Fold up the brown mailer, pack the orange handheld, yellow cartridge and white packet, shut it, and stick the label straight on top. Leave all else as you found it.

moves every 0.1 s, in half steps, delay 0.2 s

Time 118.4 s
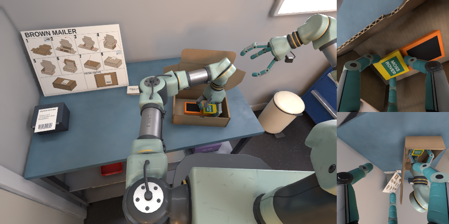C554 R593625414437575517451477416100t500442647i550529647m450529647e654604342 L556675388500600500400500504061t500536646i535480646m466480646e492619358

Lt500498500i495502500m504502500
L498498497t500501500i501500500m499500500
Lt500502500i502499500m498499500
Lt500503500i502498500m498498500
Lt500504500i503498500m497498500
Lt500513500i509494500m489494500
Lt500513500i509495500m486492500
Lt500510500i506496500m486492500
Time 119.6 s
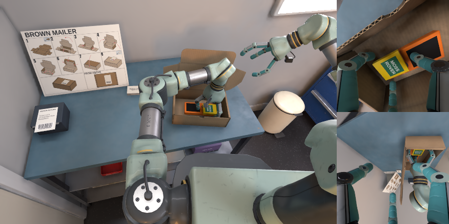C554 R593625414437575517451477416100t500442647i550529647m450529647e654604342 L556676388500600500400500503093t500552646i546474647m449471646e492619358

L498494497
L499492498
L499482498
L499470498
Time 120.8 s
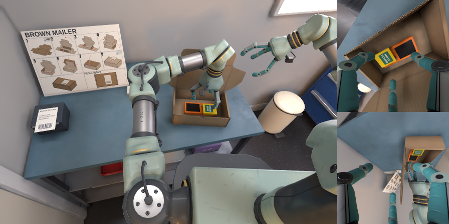C554 R593625414436575517451477416100t500442647i550529647m450529647e654604342 L545655387500600500400500503090t500553646i546473647m454473647e481605358

L319500489498494501500
L321500495498494501500
L324500516498494501500
L331502541500494500500
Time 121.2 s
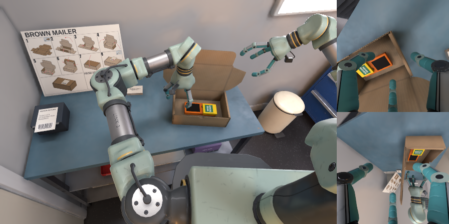C554 R593625414437576517451477416100t500442647i550529647m450529647e654604342 L520654386501600500400501500090t500553646i546473647m454473647e455606350

L343504575500492500500
L358506601501492502500
L374512614501492502500
L388518616501494502500
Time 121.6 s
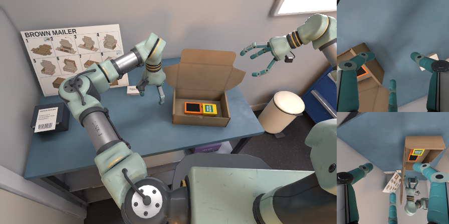C554 R593625413437575517451478416100t500442647i550529647m450529647e654604342 L487655391501600500400501496090t500553646i546473647m454473647e439604340

L408544600501494502500
L429570578
L454584551
L472578532
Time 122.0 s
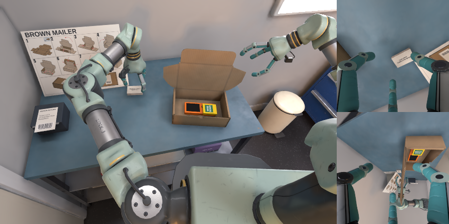C554 R593625414437576517451477416100t500442647i550529647m450529647e654604342 L467658410501600499400501492090t500553646i546473647m454473647e444604344

L490552516
L497526505
hold
hold
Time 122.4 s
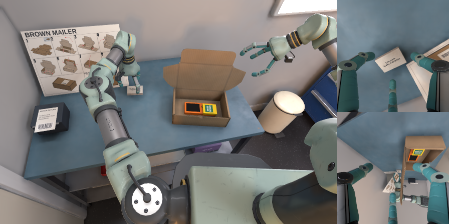C554 R593625414437576517451478416100t500442647i550529647m450529647e654604342 L461671418501600499400501491090t500553646i546473647m454473647e450610347

L502498496
hold
L502504496t500493501i495503500m505503500
L502516499t500488501i490506500m510506500
L502532499t500488500i490506500m510506500
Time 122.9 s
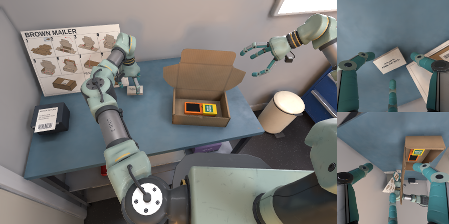C554 R593625414437576517451478416100t500442647i550529647m450529647e654604342 L461673418500600500400500491090t500553646i546473647m454473647e451611348

L503542500t500488500i490506500m510506500
L502540499t500487500i489506500m511506500
L502524499t500492500i490506500m511506500
Lt500497499i495503499m505503499
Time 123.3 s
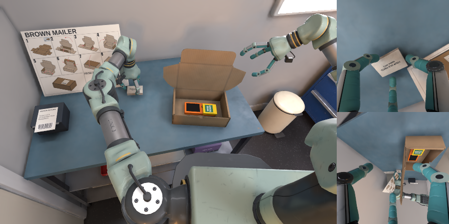C554 R593625414437576517451477416100t500442647i550529647m450529647e654604342 L461676419500600500400500491068t500541647i537479647m463479647e452614348

L502502496t500495498i491504497m508504497
Li490504497
Lt500494498i491503497
Lt500495498
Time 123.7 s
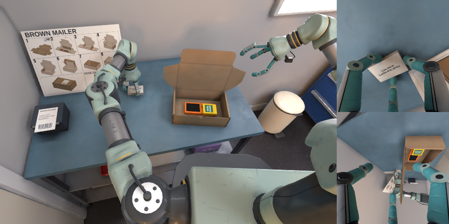C554 R593625413437576517451478416100t500442647i550529647m450529647e654604342 L461680419500600500400500491055t500534647i532483647m468483647e452615348

hold
Li491503498
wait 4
Lm508502498
L502496496
L502490496
L502480496
L500464497
L499450496
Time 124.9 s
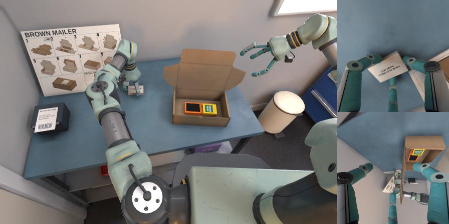C554 R593625414437576517451477416100t500442647i550529647m450529647e654604342 L461680419500600500400500491055t500533646i532482646m469482646e452615348

L499442496
L501444494
L501462494
hold
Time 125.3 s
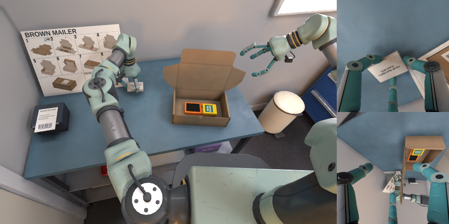C554 R593625414437576517451477416100t500442647i550529647m450529647e654604342 L461673419500600500400500491055t500533646i532482646m469482646e452612348

hold
L500496497t500496499i490503498m509502498
hold
hold
L505482491
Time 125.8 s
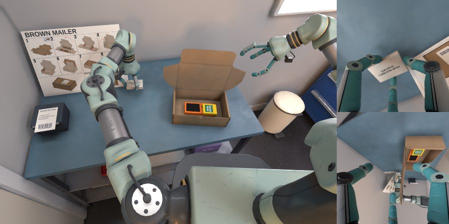C554 R593625414437576517451477416100t500442647i550529647m450529647e654604342 L461669419500600500400500491055t500533646i532482646m469482646e451609348

L514464482
L530432464500502500500
L547408443
L568412419500506500500
L587434397500506500500
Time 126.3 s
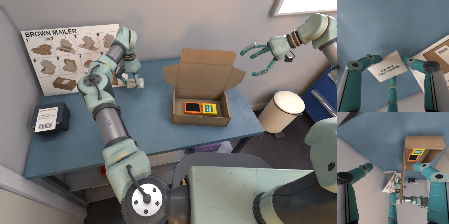C554 R593625414437576517451477416100t500442647i550529647m450529647e654604342 L463665417500600500400500491055t500533646i532482646m469482646e449606347

L603464381500508500500
L612482377499510498500
L627494390497510500500
L640498413497508500500e542520531
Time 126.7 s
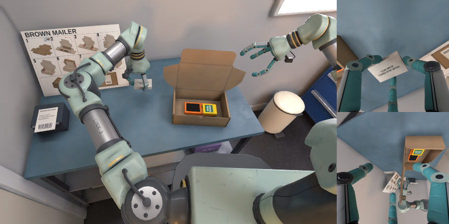C554 R593625413437575517451477416100t500442647i550529647m450529647e654604342 L474654404500600501400500494055t500533646i532482646m469482646e440601341

L655498448497508500500
L661500478499506498500
L664498501499506498500
L661498511
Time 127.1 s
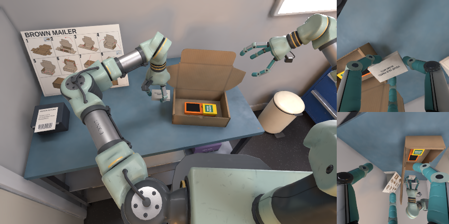C554 R593625413437576517451477416100t500442647i550529647m450529647e654605342 L498653387499600500400499500055t500533646i532482646m469482646e443603343

L645518513500504500500
L623544511t500497500i489503498m510503498
L581578506
L542598502i489503497
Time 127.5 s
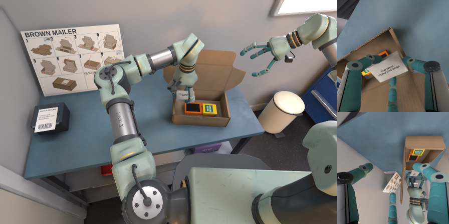C554 R593625414437576517451477416100t500442647i550529647m450529647e654604342 L522653388500600500400500502055t500533646i532482646m469482646e464604354

L512596499
L499578498
L496550498i490502498
L499530498
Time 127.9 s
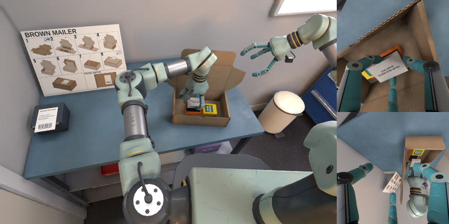C554 R593625414437575517451477416100t500442647i550529647m450529647e654604342 L535665389499600500400499503055t500533646i532482647m469482646e473613356

L499516498m510502498
Li490503497
hold
hold
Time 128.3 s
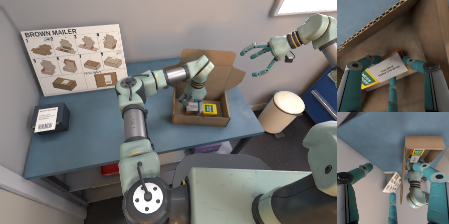C554 R593625414437575517451477416100t500442647i550529647m450529647e654604342 L535675389500600500400500503055t500533646i532481647m468482646e473618356

L499498498
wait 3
Lt500498499i493502498m508502498
Lt500499500i498501500m503501500
Lt500501500i501500500m499500500
Lt500502500i502499500m498499500
Lt500504500i502498500m497498500
Lt500505500i503497500m497497500
Lt500513500i510494500m490494500
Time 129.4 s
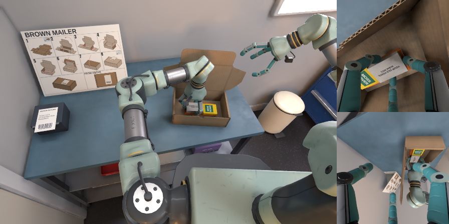C554 R593625414437575517451477416100t500442647i550529647m450529647e654605342 L535675389500600500400500503059t500535646i534481646m467481647e473618356

Lt500520500i517491500m484491500
Lt500518500i514493500
Li508496500
hold
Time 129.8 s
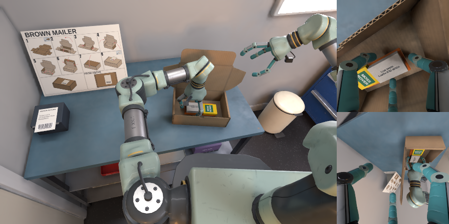C554 R593625414437575517451477416100t500442647i550529647m450529647e654604342 L535675389500600500400500503088t500551647i546474647m455474647e473618356

Lt500501500
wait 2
L498496497
L498494497
L498492497
L499486498
L499474498
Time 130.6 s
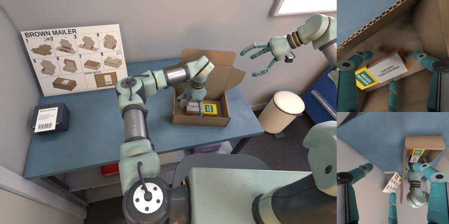C554 R593625414437575517451477416100t500442647i550529647m450529647e654604342 L535675389500600500400500503100t500558647i550471647m450471647e473618356

L499442498
L495410497502502499500
L483394495505512493500
L468398495510520487500
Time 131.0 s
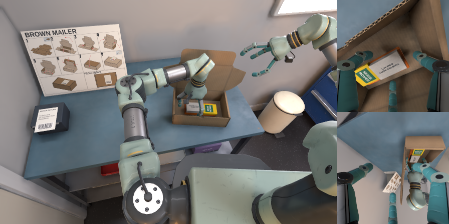C554 R593625414437575517451477416100t500442647i550529647m450529647e654605342 L535671389500600500400500503100t500558647i550471647m450471647e473616356

L454422493514530482500
L444444496518536478500
L432462495520544474500
L422472495525550470500
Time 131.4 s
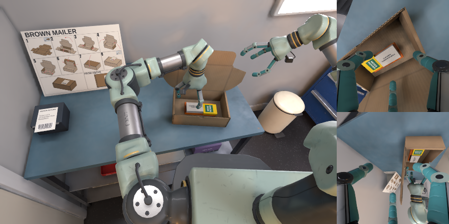C554 R593625414437575517451477416100t500442647i550529647m450529647e654604342 L532655389506600504401505513100t500558647i550471647m450471647e466607355

L412474495528556465500
L407474494530562464500
L402472495532564463500
L402470498533564461500
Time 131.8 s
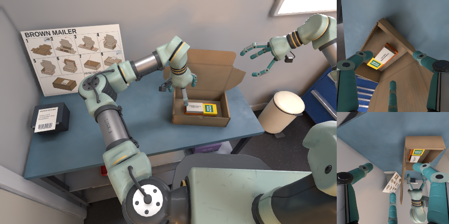C554 R593625414437575517451477416100t500442647i550529647m450529647e654605342 L520650389524596513410517540100t500558647i550471647m450471647e447610346

L405464508533564461500
L411454526532560463500
L433440557526548472500
L458428586518534481500
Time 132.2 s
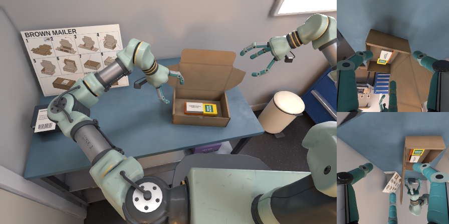C554 R593625414437575517451477416100t500442647i550529647m450529647e654605342 L507645389547587516432524570100t500558647i550471647m450471647e429616331

L487422607510520490500
L502422610
L510434594
L509448569
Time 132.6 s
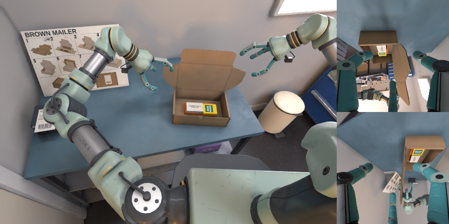C554 R593625414437576517451478416100t500442647i550529647m450529647e654605342 L496634401565575512458522588100t500558647i550471647m450471647e431613333

L504468538
hold
hold
hold
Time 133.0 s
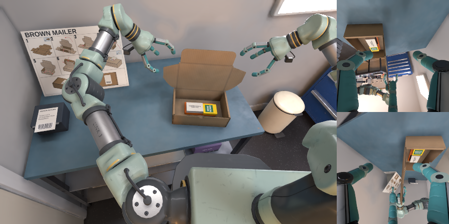C554 R593625414437576517451477416100t500442647i550529647m450529647e654604342 L498625415566575511460522589100t500558647i550471647m450471647e442603343

hold
hold
hold
L500498497
L503498498
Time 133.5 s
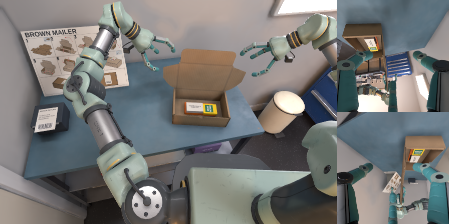C554 R593625414437576517451477416100t500442647i550529647m450529647e654604342 L497624415565575512459521589100t500558647i550471647m450471647e443603343

hold
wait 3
R480498498498496501500 L520498497500502500500
R456498499500494503500 L544498498499504498500
R423500499498490504500 L577500498496506495500
